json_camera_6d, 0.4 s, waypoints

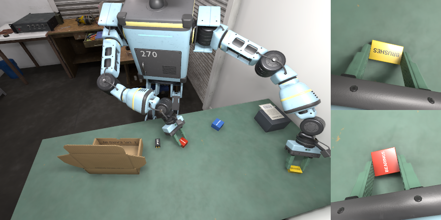R 85 159 774, 44 84 32, -67 54 -50, 39. L 593 260 675, -6 94 32, -99 -10 13, 50. Base. Camera 701, -1 -68 -73
{"right": {"position": [0.085, 0.159, 0.774], "rotation": [0.593, -0.007, -0.805, -0.673, 0.544, -0.501], "gripper": 0.039}, "left": {"position": [0.593, 0.260, 0.675], "rotation": [-0.153, 0.313, -0.937, -0.987, -0.104, 0.126], "gripper": 0.050}, "base": [0.000, 0.000, 0.000]}

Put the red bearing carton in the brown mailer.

{"right": {"position": [0.071, 0.119, 0.724], "rotation": [0.588, 0.001, -0.809, -0.678, 0.545, -0.493], "gripper": 0.037}, "left": {"position": [0.592, 0.246, 0.660], "rotation": [-0.160, 0.309, -0.937, -0.985, -0.117, 0.130], "gripper": 0.048}, "base": [0.000, 0.000, 0.000]}
